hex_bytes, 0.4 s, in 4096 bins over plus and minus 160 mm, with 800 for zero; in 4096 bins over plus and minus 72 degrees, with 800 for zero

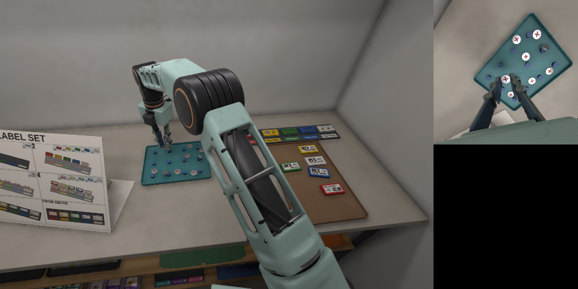R -203 556 567, 0 100 0, 92 0 -40, 23. Base. Camera 638, 0 70 71, 100 0 0

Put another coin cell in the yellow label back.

800800800800800800E0B81B78D800
